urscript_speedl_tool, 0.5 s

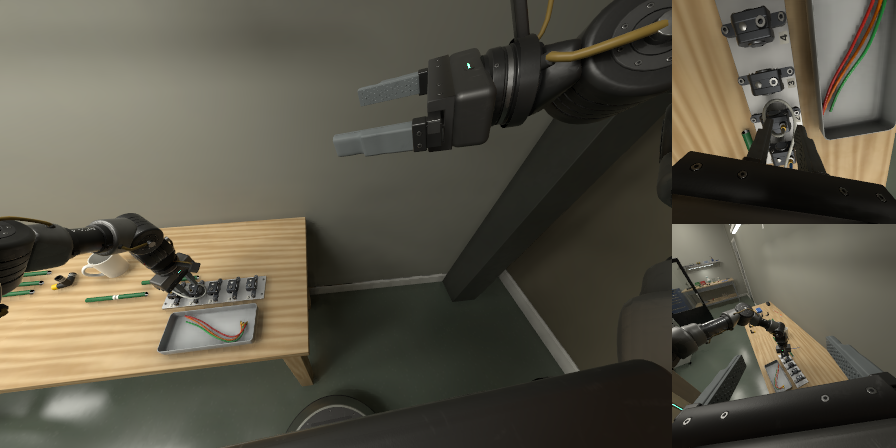R 27 102 266, -92 29 27, 26 -7 96, 110. L -496 695 363, 0 100 0, -30 0 -95, 30. Base. Head -9 47. Camera 1628, 0 73 69, 100 0 0

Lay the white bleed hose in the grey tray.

speedl(in_tool([0.000, 0.000, 0.000, 0.00, 0.00, 0.00]), a=5) # right
rq_move(0) # right
speedl(in_tool([-0.011, -0.001, 0.016, 0.00, 0.00, 0.06]), a=5) # left
rq_move(186) # left
set_base([0.000, 0.000, 0.000])
set_head([0.00, 0.00])
